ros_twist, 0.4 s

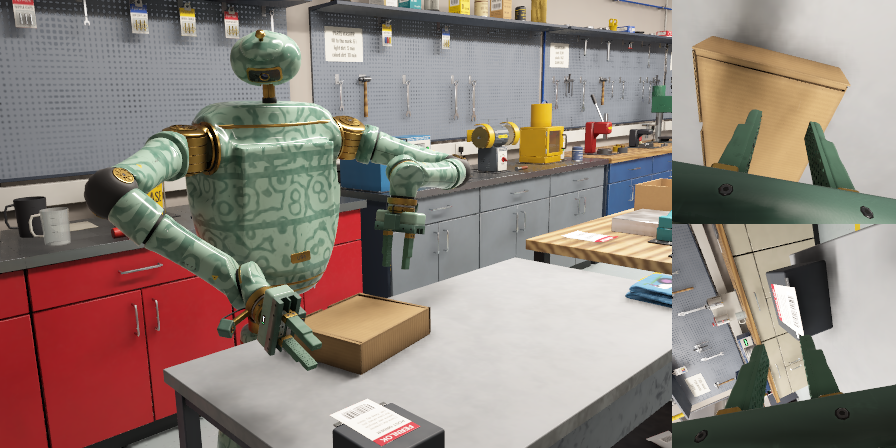R 576 -303 134, 94 -2 -35, -35 1 -94, 31. L 355 124 163, 4 -21 -98, 98 19 0, 42. Base. Camera 1314 -855 525, -75 63 -19, 65 76 -4

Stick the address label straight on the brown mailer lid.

right_twist: {linear: {x: 0.041, y: -0.001, z: -0.049}, angular: {x: 0.01, y: -0.25, z: 0.00}}
right_gripper: {position: 0.028}
left_twist: {linear: {x: 0.000, y: 0.000, z: 0.000}, angular: {x: 0.00, y: 0.00, z: 0.00}}
left_gripper: {position: 0.042}
cmd_vel: {linear: {x: 0.000, y: 0.000}, angular: {z: 0.000}}
